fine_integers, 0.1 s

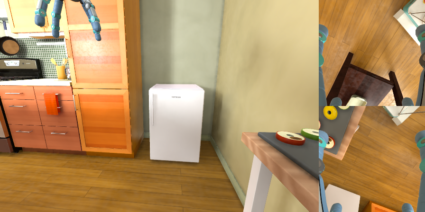R 420 -34 333, -1 0 -100, 0 100 0, 126, tips 0 -73 123, 72 0 123, 0 72 123, -72 0 123. L 429 374 276, -1 0 -100, 0 -100 0, 126, tips 0 73 123, 73 0 123, 0 -73 123, -73 0 123. Base. Head 23 14. Camera 166 37 179, 89 38 -25, 39 -92 0
41960,-3374,33320,12,-31366,-6,12610,0,-7255,12322,7237,0,12328,0,7236,12328,-7236,0,12329,42876,37397,27577,-31415,1,79,12610,0,7273,12311,7281,0,12308,0,-7279,12308,-7279,0,12308,0,0,0,4019,2469

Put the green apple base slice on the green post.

41757,-3375,33402,13,-31401,-6,12610,0,-7253,12323,7235,0,12329,0,7235,12329,-7235,0,12329,42687,37412,27655,-31418,-2,20,12610,0,7273,12311,7281,0,12308,0,-7279,12308,-7280,0,12308,2013,-1,1,4021,2468
